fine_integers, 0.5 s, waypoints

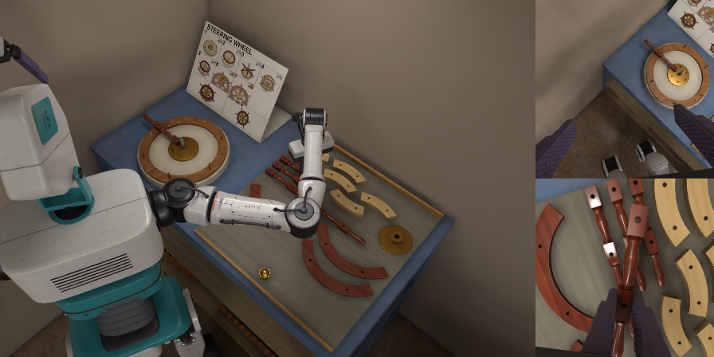R 138 -659 132, 0 -1 -100, -1 -100 1, 19. L 417 52 529, 27 -25 -93, -23 -95 19, 128. Base. Camera -639 -185 1311, 55 -24 -80, -39 -92 0
13829,-65881,13222,31332,-230,-72,1914,41676,5152,52940,28704,-2985,4409,12800,0,0,0

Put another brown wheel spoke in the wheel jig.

27143,-53344,13177,30372,-7949,1,15,41699,5154,52929,28700,-2988,4406,12800,1,2,4
